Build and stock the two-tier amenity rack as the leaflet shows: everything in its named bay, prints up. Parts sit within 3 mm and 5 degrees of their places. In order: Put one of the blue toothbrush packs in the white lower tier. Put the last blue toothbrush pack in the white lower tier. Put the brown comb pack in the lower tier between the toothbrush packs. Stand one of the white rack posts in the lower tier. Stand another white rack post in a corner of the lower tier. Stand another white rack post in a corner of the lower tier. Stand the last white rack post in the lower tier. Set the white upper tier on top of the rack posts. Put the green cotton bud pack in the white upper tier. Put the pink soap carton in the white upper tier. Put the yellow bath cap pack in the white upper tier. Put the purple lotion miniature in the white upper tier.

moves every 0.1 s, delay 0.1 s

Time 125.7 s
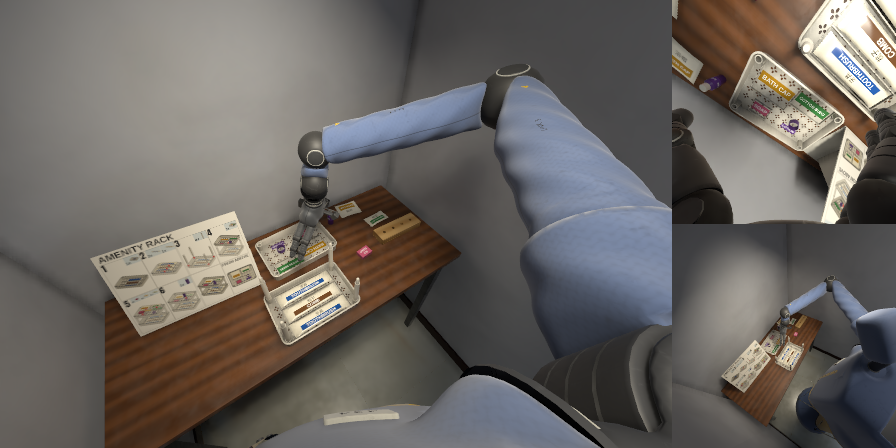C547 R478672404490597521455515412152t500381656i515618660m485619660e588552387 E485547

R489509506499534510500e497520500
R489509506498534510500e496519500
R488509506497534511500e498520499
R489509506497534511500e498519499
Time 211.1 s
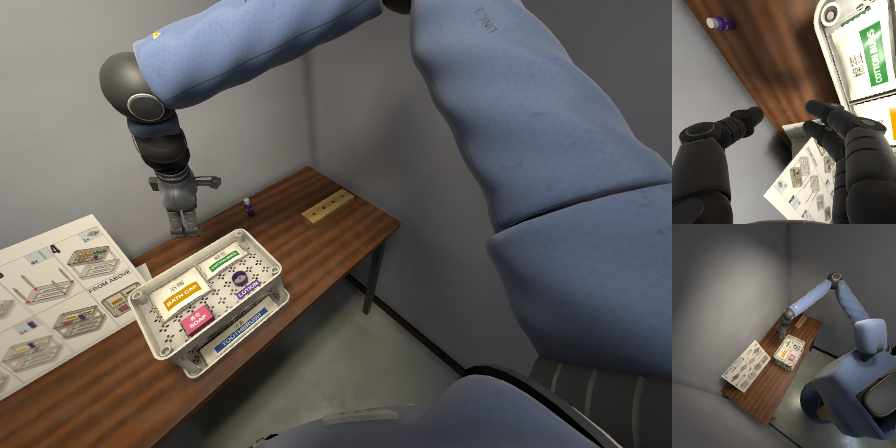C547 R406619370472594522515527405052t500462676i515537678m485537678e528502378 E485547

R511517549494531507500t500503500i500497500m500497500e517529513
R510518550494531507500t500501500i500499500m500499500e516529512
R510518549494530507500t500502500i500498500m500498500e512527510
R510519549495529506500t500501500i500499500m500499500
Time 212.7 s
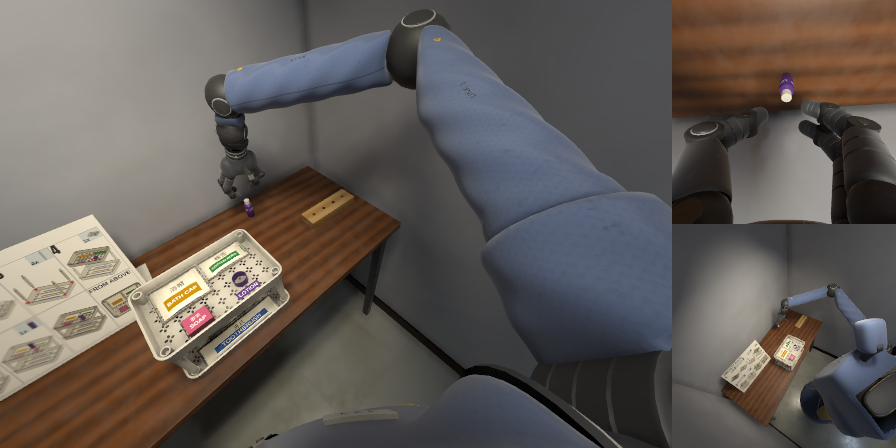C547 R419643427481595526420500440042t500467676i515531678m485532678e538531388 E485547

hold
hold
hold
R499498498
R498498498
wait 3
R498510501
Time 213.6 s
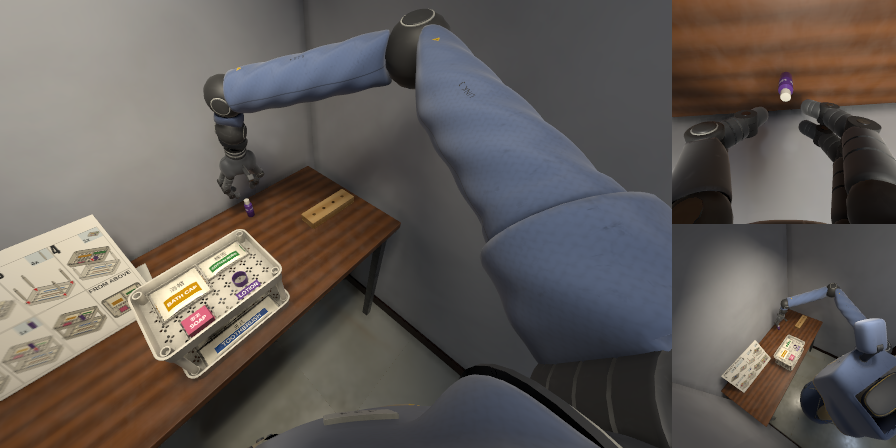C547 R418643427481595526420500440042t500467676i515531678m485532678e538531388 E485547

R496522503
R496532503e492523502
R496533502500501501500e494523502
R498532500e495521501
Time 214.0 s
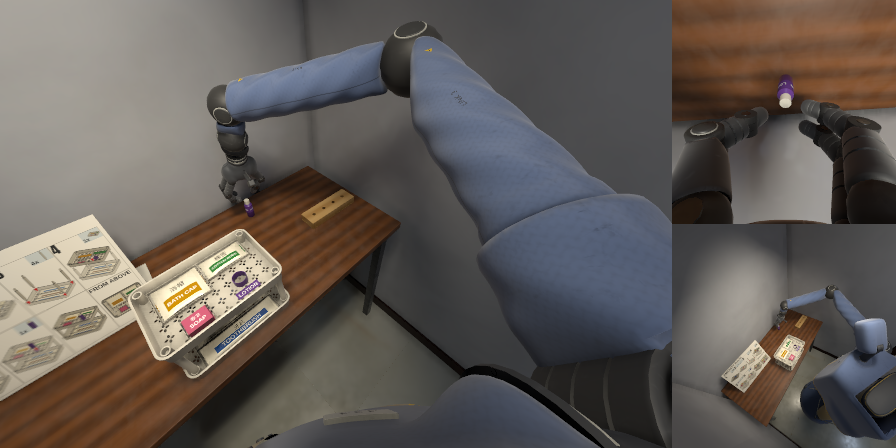C547 R417651428481595526420500440042t500467676i515531678m485532678e536536388 E485547

R499528498t500503500i500497500m500497500
R500521498t500504500i500496500m500496500
R499512499
Rt500504500i500496500m500496500
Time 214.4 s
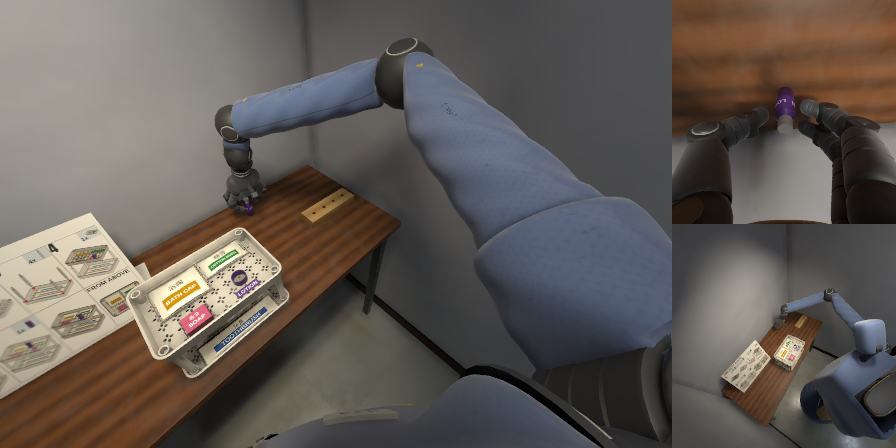C547 R417662428481595526419499441038t500469676i515529678m485530678e534542388 E485547

Rt500504500i500496500m500496500
R500499499i500496500m500496500
Rt500504500i500496500m500496500
Rt500504500i500496500m500496500
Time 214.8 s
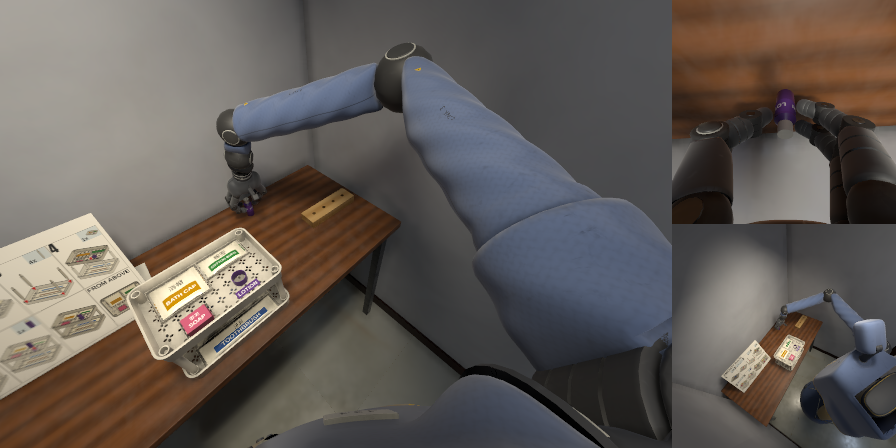C547 R417663429480595526419499441029t500474676i515525678m485525678e534543389 E485547

Ri500496500m500496500
Rt500504500i500496500m500496500
Rt500499500i500496500m500496500
R499498498i500501500m500501500
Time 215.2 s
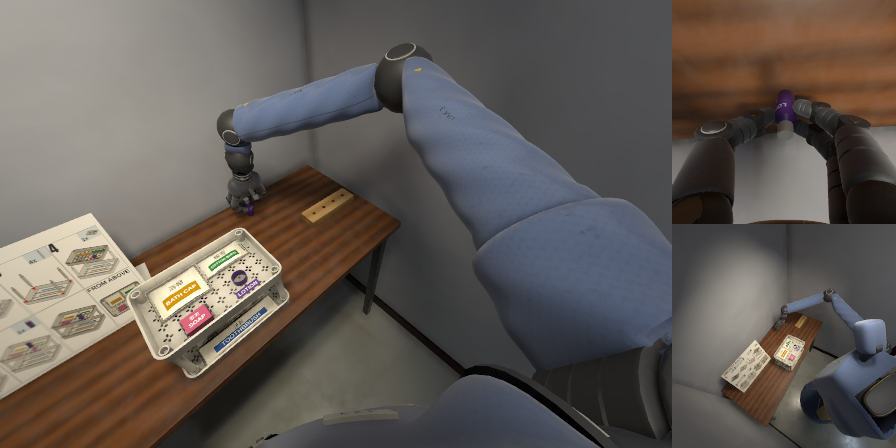C547 R417664429480595526419499441021t500478676i515521678m485522678e534543389 E485547

R499492498t500503499i500499499m500499499
R499485497t500507498i500498499m500497499
R501476491501499500500i500496499
R503469482501498500500t500504499m500496499
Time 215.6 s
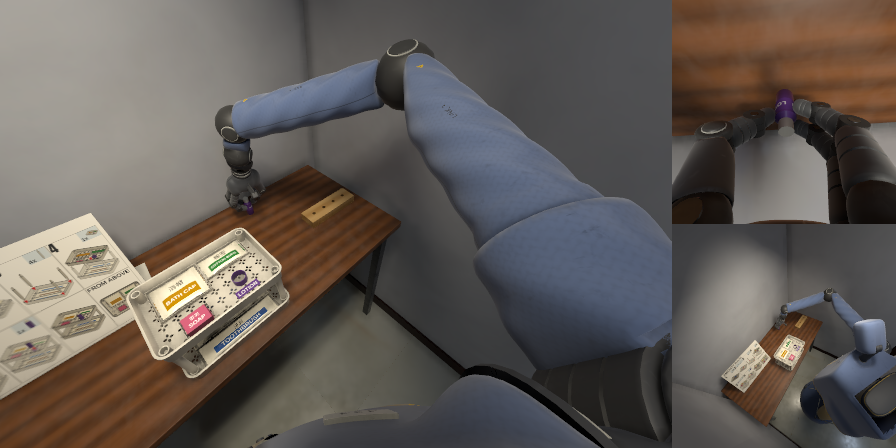C547 R417660428480595526419499441020t500478676i515520678m485521678e535542388 E485547

R505461473502498501500t500504499m500495499e515478500
R507458466502497502500i500496499e518473499
R507457462502496502500
R508460460501496501500t500505499
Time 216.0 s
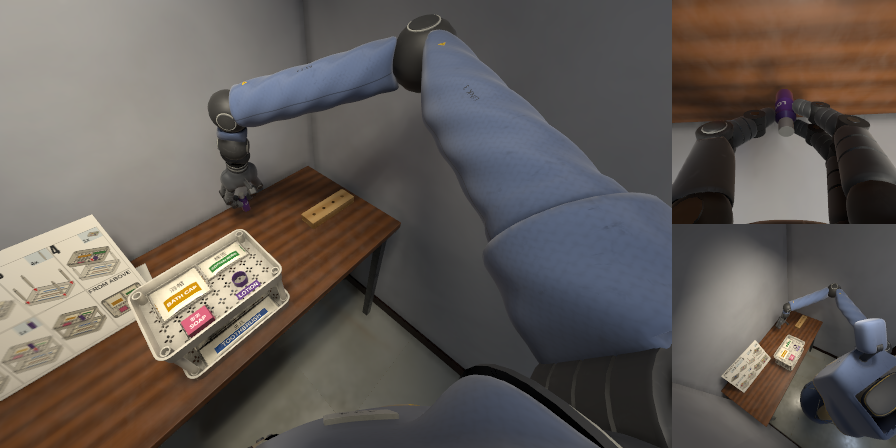C547 R419647419478593528421500439020t500478676i515520678m485521678e541533388 E485547

R508461458500496500500
R509463456500495499500e510475495
R510467454500495498500e507473494
R510468452499495498500
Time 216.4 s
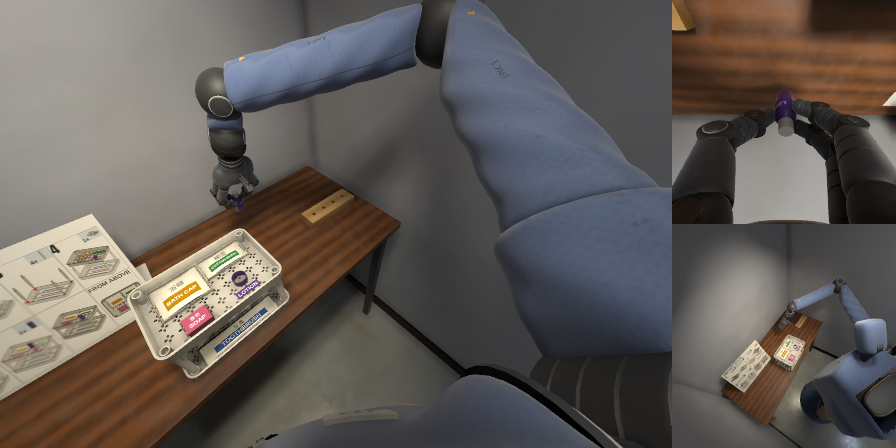C547 R423631402475593528425500434019t500478677i515520678m485521678e548522387 E485547

R510472451498495498500
R512476450498495498500
R512479448499495498500e505482495
R513483447498495498500e502482494
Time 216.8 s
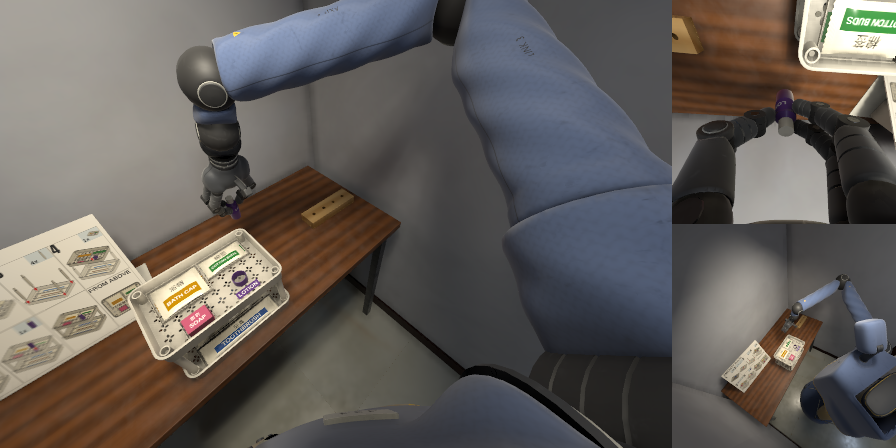C547 R429619380475593526431501428019t500478677i515520678m485521678e551512385 E485547

R513487445498495498500e500485495
R514492445498496498500e499491497
R514497445498496499500e497494498
R514502445497497499500e494496498
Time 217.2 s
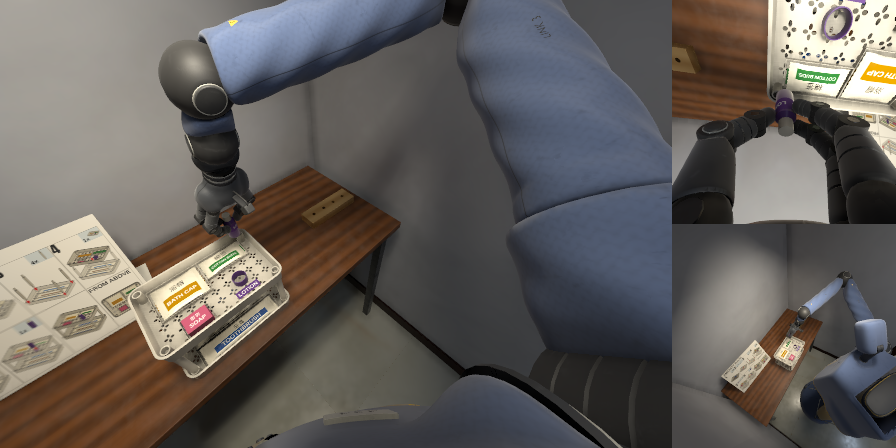C547 R435614358475594523435501424019t500478677i515520678m485521678e550505382 E485547

R514507448498498499500
R513512452
R510511464
R506508476
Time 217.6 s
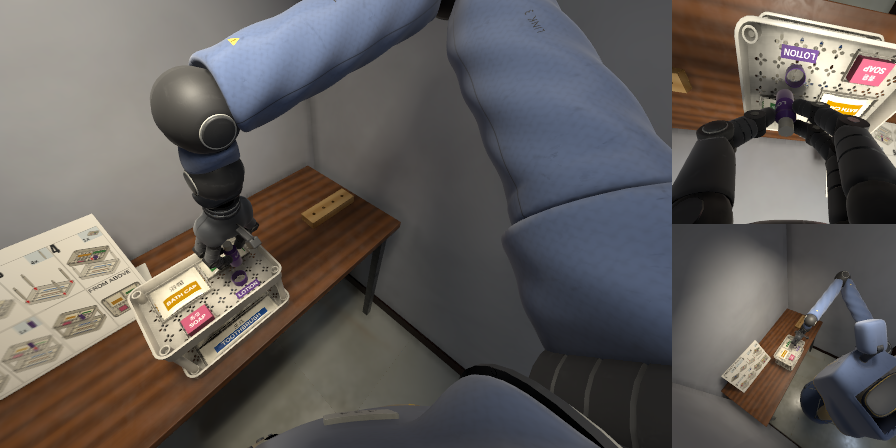C547 R441617338474594521437500422019t500478677i515520678m485521678e545503381 E485547

R503503488
hold
hold
hold
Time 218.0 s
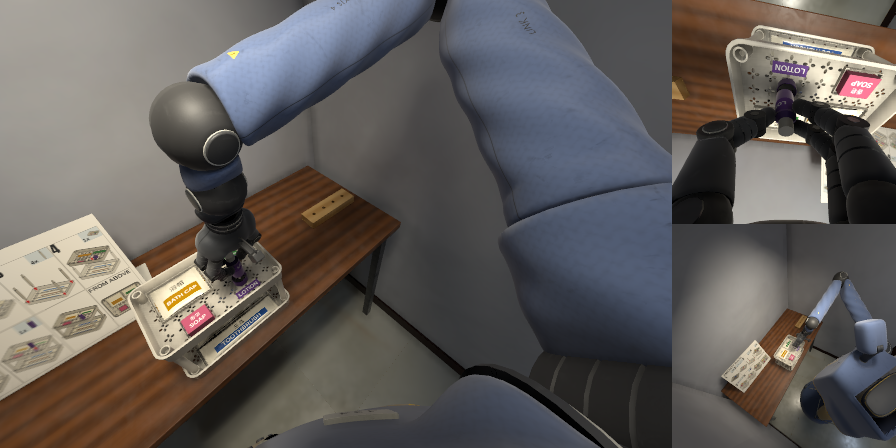C547 R443619334474594521437500422019t500478677i515520678m485521678e542504381 E485547

hold
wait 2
R498504499497499500500
R498509499494499499500
R499513500495499499500e511516507
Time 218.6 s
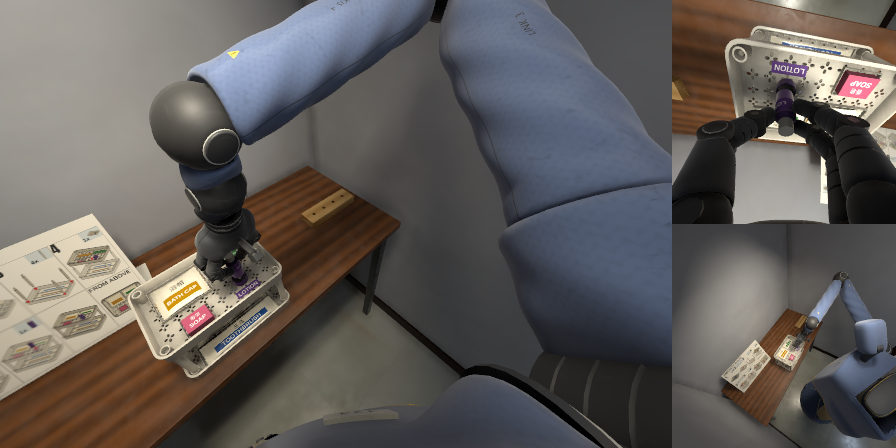C547 R442619334475595519438499422019t500478677i515520678m485521678e543505382 E485547

R499512499
R499511498
R499509498
R499505499
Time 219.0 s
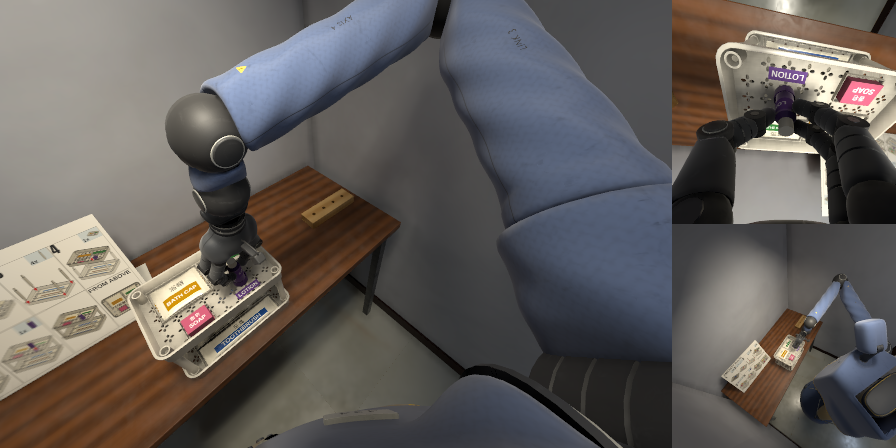C547 R442625334475596514438496421019t500478677i515520678m485521678e544510384 E485547

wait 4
Rt500503499i500498499m500498499
Rt500499500i500499500m500499500
Rt500498500i500502500m500502500
Rt500497500i500503500m500503500
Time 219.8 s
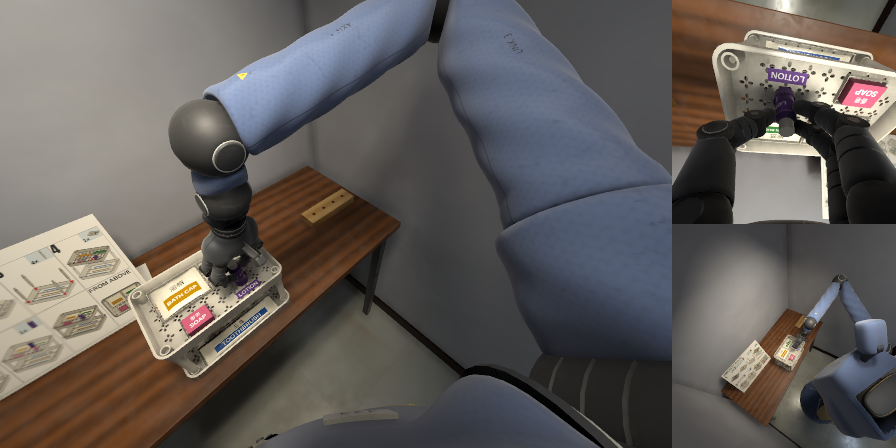C547 R442626334475596515438496421020t500478677i515520678m485521678e544511384 E485547

Rt500496500i500505500m500504500
Rt500497500
hold
Rt500499500
